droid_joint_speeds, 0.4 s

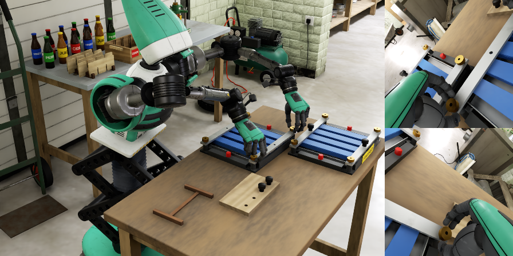R joints 134 20 -117 112 74 -77 113, 515 -20 62, 0 0 -100, 94 -33 0, 30, tips 15 24 124, 23 69 125, 6 69 126, -10 40 66, -21 40 59. L joints 115 69 -101 103 95 -51 -4, 578 259 61, 0 1 -100, -81 59 1, 30, tips 15 -25 124, 24 -69 125, 7 -70 125, -10 -41 65, -22 -39 59. Torso joints 146. Base. Camera 995 -1469 940, -40 80 -45, 90 44 0

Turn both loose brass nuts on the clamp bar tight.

[0.01, 0.59, -0.09, 0.22, -0.16, 1.08, -1.71, 0.69, 0.000, 0.000, 0.000, 0.000, 0.000, 0.000, 0.000, 0.000, 0.000, 0.000, 0.000, 0.000, 0.001, -0.001, 0.003, 0.18, -0.15, -0.17, 0.41, -1.28, -0.62, 2.59, 0.69, 0.000, 0.000, 0.000, 0.000, 0.000, 0.000, 0.000, 0.000, 0.000, 0.000, 0.000, 0.000, 0.000, 0.000, 0.000, -0.003, 0.000, 0.000, 0.000]
